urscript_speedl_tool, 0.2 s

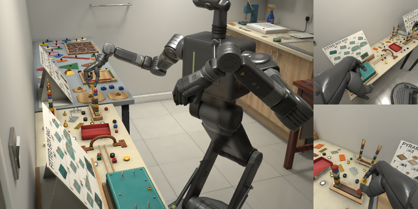R -351 672 1772, 4 92 -39, -94 -9 -33, 7, tips 16 30 124, 16 59 125, 6 45 64, -10 43 57, -22 42 52. L 104 450 1041, 0 92 39, 100 -2 6, 29, tips 15 -16 124, 15 -78 125, 6 -44 74, -10 -41 66, -22 -39 59. Base. Camera 826, 0 41 91, 100 -1 0

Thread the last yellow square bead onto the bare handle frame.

speedl(in_tool([-0.059, -0.014, 0.142, 0.00, 0.00, 0.00]), a=5) # right
rq_move(255) # right
set_thumb([0.000, 0.000, 0.000]) # right
set_index([0.000, 0.000, 0.000]) # right
set_middle([0.000, 0.000, 0.000]) # right
set_ring([0.000, 0.000, 0.000]) # right
set_little([0.000, 0.000, 0.000]) # right
speedl(in_tool([0.000, 0.000, 0.000, 0.00, 0.00, 0.00]), a=5) # left
rq_move(177) # left
set_thumb([0.000, 0.000, 0.000]) # left
set_index([0.000, 0.000, 0.000]) # left
set_middle([0.000, 0.000, 0.000]) # left
set_ring([0.000, 0.000, 0.000]) # left
set_little([0.000, 0.000, 0.000]) # left
set_base([0.000, 0.000, 0.00])
